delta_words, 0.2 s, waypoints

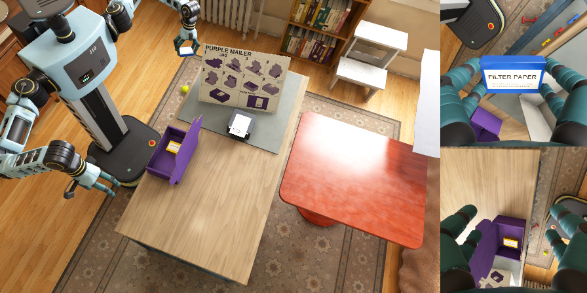R -355 971 300, 24 97 -9, -92 26 30, 86, tips 19 -51 131, 19 51 131, -19 51 131, -19 -51 131. L -119 1147 1086, -14 97 -18, 92 20 34, 69, tips 19 41 131, 19 -44 131, -19 -44 131, -19 42 131. Base. Camera 2094, 4 90 43, 100 -5 0

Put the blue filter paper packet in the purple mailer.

R right 0 tipaway 0 close 1t500499500i500500500m500500500r500500500 L left 29 up 17 near 81 tipnear 2 cw 6 close 15t500483498i500529496m500527496r500474496 B500501499
